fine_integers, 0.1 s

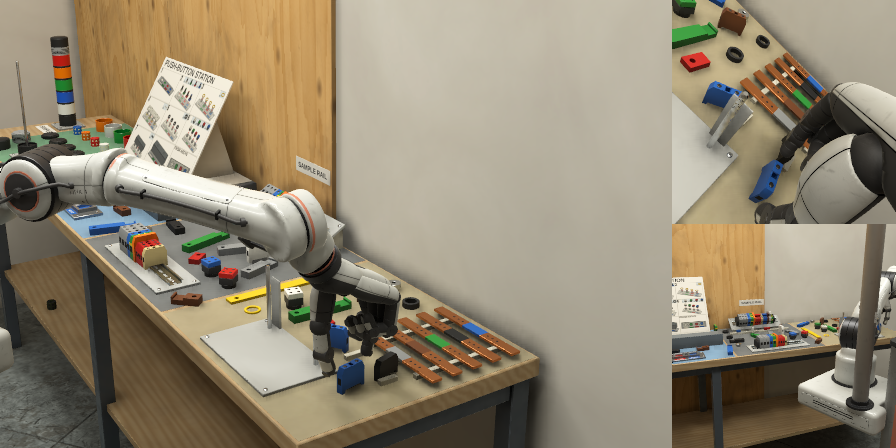R 358 -722 843, 0 0 -100, 98 -18 0, 40, tips 22 24 176, 22 109 178, 9 62 105, -14 57 93, -31 55 85. Base. Camera -709 -1437 1532, 77 53 -34, 57 -82 0
35845,-72173,84330,24077,20137,35,4025,2179,2387,17627,2159,10897,17812,892,6185,10549,-1373,5723,9329,-3055,5521,8469,0,0,0

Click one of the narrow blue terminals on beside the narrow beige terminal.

35832,-72191,82729,24066,20126,23,4039,2176,2381,17628,2157,10877,17808,893,6188,10562,-1374,5706,9258,-3032,5519,8480,12,-7,0
